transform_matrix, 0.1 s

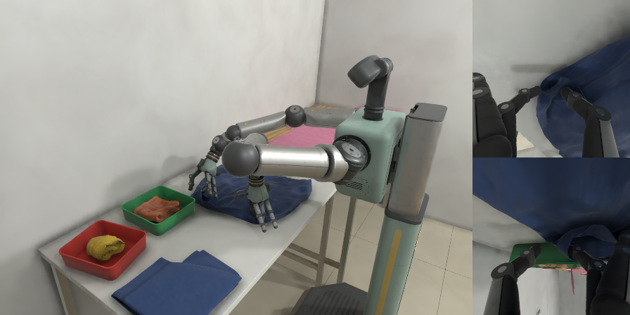R 684 253 47, 11 66 -74, -99 11 -6, 32, tips 0 -25 145, 23 103 129, 0 24 146, -23 103 129. L 364 253 32, -2 -5 -100, 86 -51 0, 31, tips 0 25 145, 23 -101 130, 0 -24 146, -23 -103 129. Base. Camera -180 1178 764, 52 -75 -41, -82 -57 0
right matrix: -0.040 -0.993 0.113 0.684 -0.744 0.105 0.660 0.253 -0.667 -0.058 -0.743 0.047; gripper: 0.032; thumb: 0.000 -0.025 0.145; index: 0.023 0.103 0.129; middle: 0.000 0.024 0.146; ring: -0.023 0.103 0.129
left matrix: 0.509 0.861 -0.022 0.364 0.859 -0.509 -0.045 0.253 -0.050 0.004 -0.999 0.032; gripper: 0.031; thumb: 0.000 0.025 0.145; index: 0.023 -0.101 0.130; middle: 0.000 -0.024 0.146; ring: -0.023 -0.103 0.129
base: 0.000 0.000 0.000

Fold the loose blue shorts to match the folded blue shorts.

right matrix: -0.042 -0.993 0.110 0.682 -0.774 0.102 0.625 0.249 -0.632 -0.059 -0.773 0.063; gripper: 0.031; index: 0.023 0.102 0.130
left matrix: 0.509 0.861 -0.022 0.366 0.859 -0.509 -0.045 0.254 -0.050 0.004 -0.999 0.036; index: 0.023 -0.103 0.129; middle: 0.000 -0.023 0.146
